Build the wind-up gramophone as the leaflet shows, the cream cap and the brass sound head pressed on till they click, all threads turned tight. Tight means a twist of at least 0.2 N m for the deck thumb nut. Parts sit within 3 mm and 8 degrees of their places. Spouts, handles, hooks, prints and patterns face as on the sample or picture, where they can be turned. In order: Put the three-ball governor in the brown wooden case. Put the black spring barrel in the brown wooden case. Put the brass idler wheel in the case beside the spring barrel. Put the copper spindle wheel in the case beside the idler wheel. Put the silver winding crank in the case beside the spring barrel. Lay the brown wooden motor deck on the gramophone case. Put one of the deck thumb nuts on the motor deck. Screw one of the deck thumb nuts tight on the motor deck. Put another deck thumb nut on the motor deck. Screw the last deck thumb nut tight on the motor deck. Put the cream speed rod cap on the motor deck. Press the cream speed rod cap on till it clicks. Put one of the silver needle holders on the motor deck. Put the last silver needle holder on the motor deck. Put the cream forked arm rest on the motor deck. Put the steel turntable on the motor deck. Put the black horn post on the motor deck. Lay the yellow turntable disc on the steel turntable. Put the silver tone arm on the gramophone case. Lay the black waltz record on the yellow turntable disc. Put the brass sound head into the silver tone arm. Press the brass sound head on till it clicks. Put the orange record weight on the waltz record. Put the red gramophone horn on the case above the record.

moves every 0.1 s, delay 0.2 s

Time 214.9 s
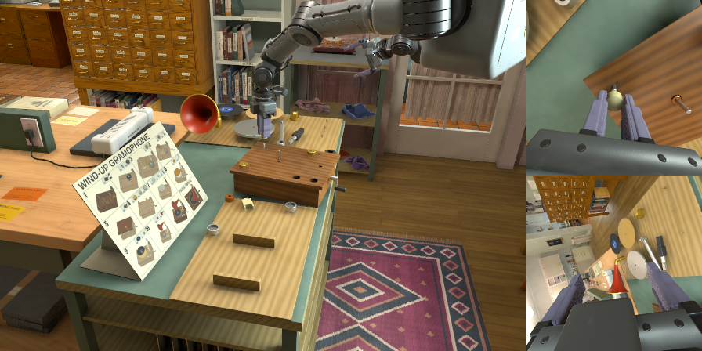C529 R584615670437547561539588473094e708594639 L502667621500600500545500411023e533559561

L500510501
L499507500
L500505500
L500505499
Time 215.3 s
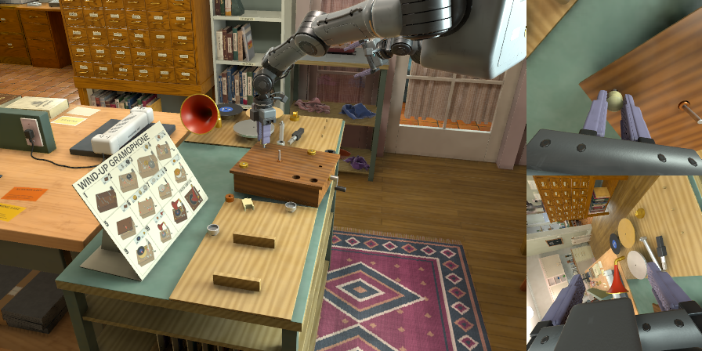C529 R583615670437547561539588473094e708594639 L502672621500600500545500411023e538566562

hold
L500505499
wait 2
L500503499
L500501499
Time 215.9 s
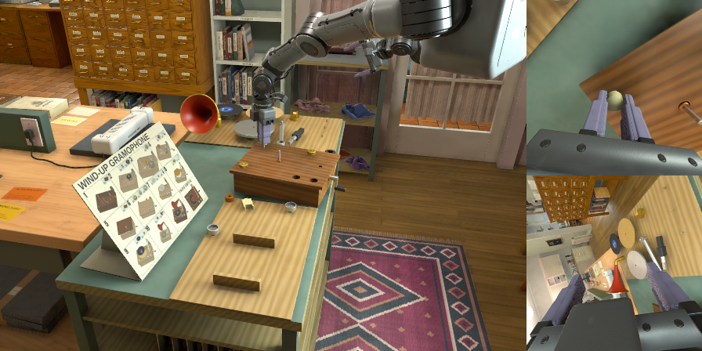C529 R584615670437547561539588473094e708594639 L502672621500600500545500411023e538567563

L499496500
L499494500
hold
L501500500
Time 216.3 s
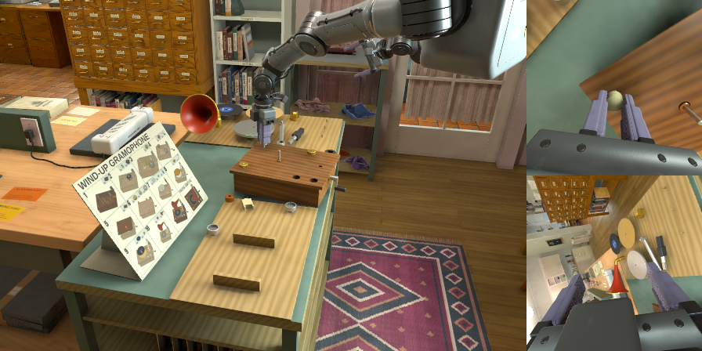C529 R584615670437547561539588473094e708594639 L502671621500600500545500411023e538566562

L501503500
L500505500
L500505500
L500504500
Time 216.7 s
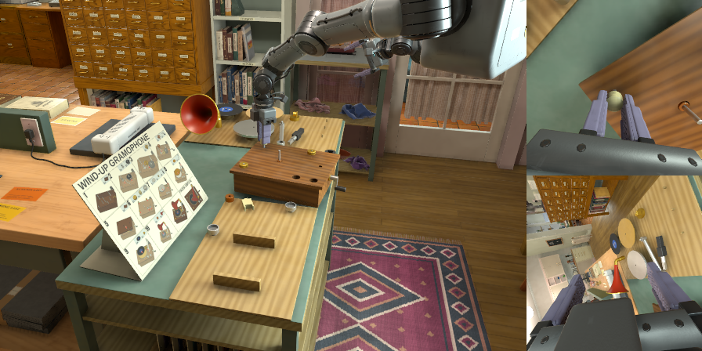C529 R584615670437547561539588473094e708594639 L502672621500600500545500411023e537566562

hold
hold
hold
L500501499
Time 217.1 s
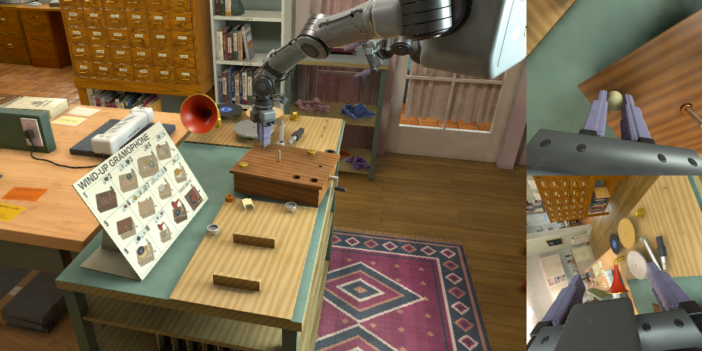C529 R584615670437547561539588473094e708594639 L502673621500600500545500411023e539568563

L500502499
L501503499
L501505499
L501506498
L502506498
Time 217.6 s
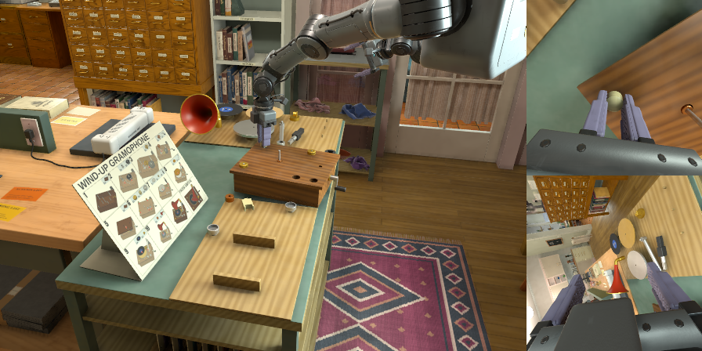C529 R583615670437547561539588473094e708594639 L502674621500600500545500411023e539568563

L502508497
L503509497
hold
hold
L503508497
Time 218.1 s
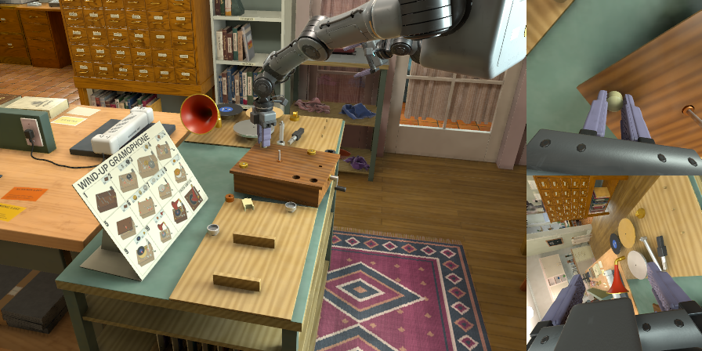C529 R583615670437547561539588473094e708594639 L502674621499600500545500411023e540569563

L502507497
L502504498
L501501499
L501500499
L500499500500500499510
L500499500500500499508
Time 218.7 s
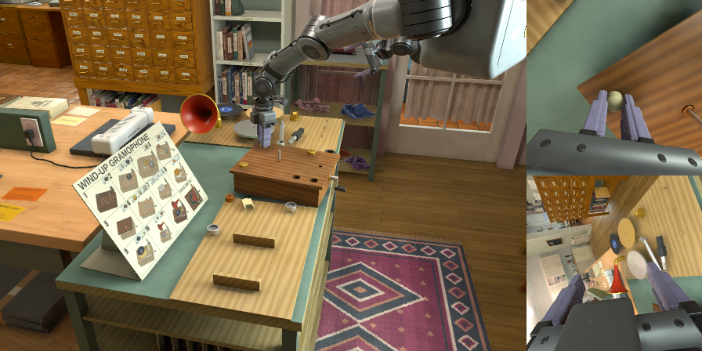C529 R583615670437547561539588473094e708594639 L502674621499600500545500411023e540569563

hold
hold
L500499500
L500497500
